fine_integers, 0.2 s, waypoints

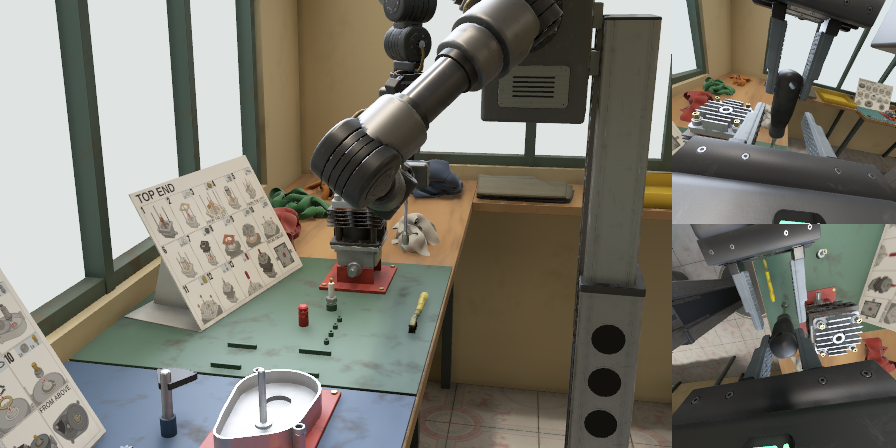R 298 -8 1133, 0 0 -100, 100 8 0, 32. L 294 16 1099, 5 -100 -4, -100 -5 0, 52. Base. Camera 6 1567 1435, 26 -92 -28, -96 -27 -1
29763,-806,113328,-21232,-23116,39,3250,29369,1566,109871,12782,-12146,12227,5173,0,0,0

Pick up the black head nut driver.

31078,-1130,115984,-19839,-24149,200,41,29781,6209,109732,13341,-12688,11853,5173,-5,0,-2
